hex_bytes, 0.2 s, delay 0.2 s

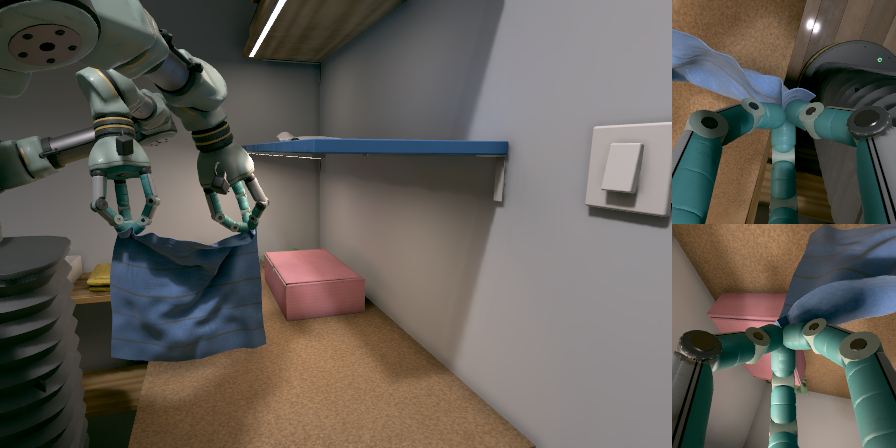R -155 128 729, 24 91 34, -92 9 39, 0, tips 0 -8 143, 7 3 143, -7 4 143. L -335 128 673, 18 96 -21, -46 -10 -88, 0, tips 0 10 143, 5 -4 142, -6 -4 143. Base. Camera 385, 0 17 99, 100 -1 0

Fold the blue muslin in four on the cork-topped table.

81E7FD8E0800800800EF78008008008008008008008008007C27C08BE800800800F11800800800800800800800800800800800800
